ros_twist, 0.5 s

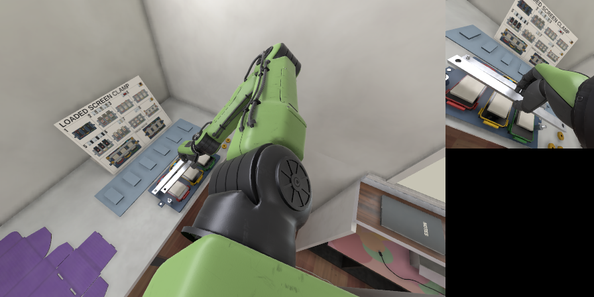R 359 -386 108, 2 -2 -100, 98 -20 2, 17, tips 15 31 124, 23 63 125, 6 63 125, -10 43 56. Base. Head -68 53. Camera 78 -70 721, 23 -56 -79, -93 -37 0

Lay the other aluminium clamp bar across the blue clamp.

twist: {linear: {x: -0.016, y: 0.031, z: -0.002}, angular: {x: 0.05, y: 0.05, z: 0.08}}
gripper: {position: 0.003}
thumb: {thumb_x: 0.000, thumb_y: 0.000, thumb_z: 0.000}
index: {index_x: 0.000, index_y: 0.000, index_z: 0.000}
middle: {middle_x: 0.000, middle_y: 0.000, middle_z: 0.000}
ring: {ring_x: 0.000, ring_y: 0.000, ring_z: 0.000}
cmd_vel: {linear: {x: 0.000, y: 0.000}, angular: {z: 0.000}}
head: {pan: 0.00, tilt: 0.00}
